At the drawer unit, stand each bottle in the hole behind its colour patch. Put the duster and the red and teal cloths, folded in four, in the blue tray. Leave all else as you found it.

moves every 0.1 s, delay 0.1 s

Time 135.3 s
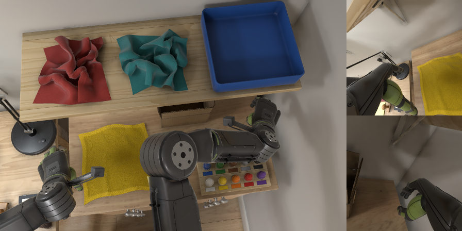C571 R562727332497596526546478586027t515526624i523568625m507568625r490540566l479539560e496645279 L426718284499600499550500413096t515512623i521394624m504394625r487393622l472396602e375664218

hold
Re497505501
Re488519503
R500498498e480534504
R500498499e478544503
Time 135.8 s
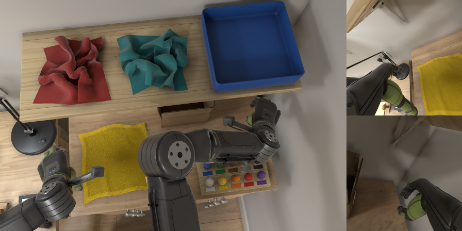C571 R562727332497596526546478586027t515526624i523568625m507568625r490540566l479539560e494648279 L426718284499600499550500413096t515512623i521394624m504394625r487393622l472396602e375664218

R500498499e482546501
R500498499e486547498 Le502500501
Re489549496
R500498499501501500500e493548494
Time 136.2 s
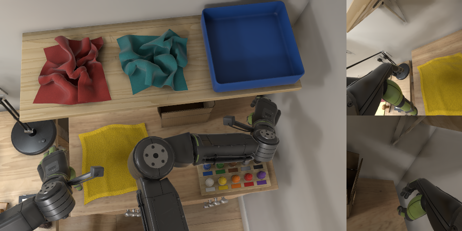C571 R562727332496597526546479586027t515526624i523568625m507568625r490540566l479539560e486667280 L426718284499600499550499414096t515512623i521394624m504394625r487393622l472396602e375663218

Re497547492
R500498498e502547490
Re506547488
R500498499e510545487
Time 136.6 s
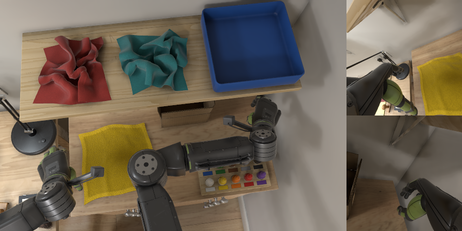C571 R562727332497597526547479586027t515526624i523568625m507568625r490540566l479539560e484688276 L426718284499600499550500413096t515512623i521394624m504394625r487393622l472396602e375663218

Re513544485
Re517542483
Re521539482
R500498499e524537481
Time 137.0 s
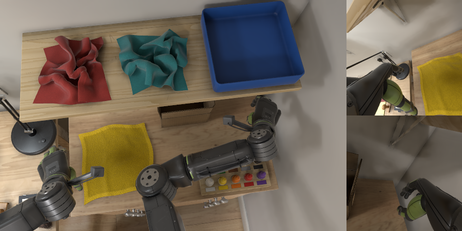C571 R562727332497597526547479586027t515526624i523568625m507568625r490540566l479539560e489707270 L426718284499600499550500413096t515512623i521394624m504394625r487393622l472396602e375663218

Re527533480
Re530530479
R499498499501499500500e532527478
Re535524478
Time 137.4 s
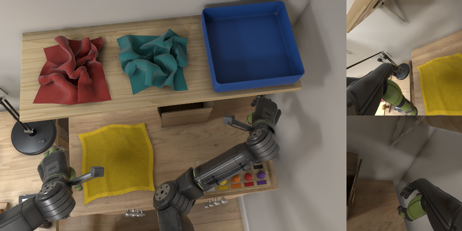C571 R562727332497597526547479586027t515526624i523568625m507568625r490540566l479539560e501722261 L426718284499600499550500413096t515512623i521394624m504394625r487393622l472396602e375663218

Re537520477
Re529512483
hold
hold
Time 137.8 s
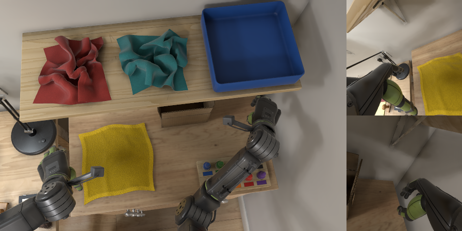C571 R562727332497597526546479586027t515526624i523568625m507568625r490540566l479539560e515730252 L426718284499600499550500413096t515512623i521394624m504394625r487393622l472396602e375663218

hold
R499498499 L499499498
R497498500 L498498498500499500500 B500500498
R494498501500499500500 L496498497 B499500496
